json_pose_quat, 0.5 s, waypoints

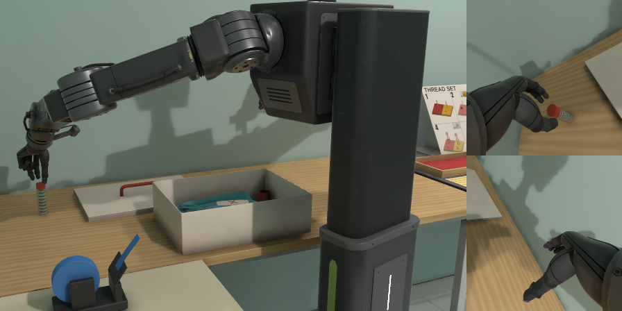R 490 -270 241, 0 0 -100, 99 17 0, 81, tips 12 -11 103, 17 85 105, 3 89 105, -11 91 102, -23 88 86. L 628 439 104, 0 0 -100, -99 -13 0, 40, tips 13 -13 104, 20 -65 106, 5 -65 105, -8 -34 55, -18 -33 50. Base. Camera -687 817 492, 76 -60 -25, -62 -79 0
{"right": {"position": [0.490, -0.270, 0.241], "rotation": [0.000, -0.646, -0.764, -0.001], "gripper": 0.081, "thumb": [0.012, -0.011, 0.103], "index": [0.017, 0.085, 0.105], "middle": [0.003, 0.089, 0.105], "ring": [-0.011, 0.091, 0.102], "little": [-0.023, 0.088, 0.086]}, "left": {"position": [0.628, 0.439, 0.104], "rotation": [0.001, 0.751, -0.661, -0.002], "gripper": 0.040, "thumb": [0.013, -0.013, 0.104], "index": [0.020, -0.065, 0.106], "middle": [0.005, -0.065, 0.105], "ring": [-0.008, -0.034, 0.055], "little": [-0.018, -0.033, 0.050]}, "base": [0.000, 0.000, 0.000]}

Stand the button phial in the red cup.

{"right": {"thumb": [0.013, -0.010, 0.103], "index": [0.018, 0.089, 0.104], "middle": [0.003, 0.090, 0.105], "ring": [-0.011, 0.090, 0.102]}, "left": {"position": [0.628, 0.439, 0.085], "thumb": [0.013, -0.013, 0.105], "index": [0.020, -0.065, 0.105], "ring": [-0.008, -0.034, 0.056], "little": [-0.018, -0.033, 0.049]}}
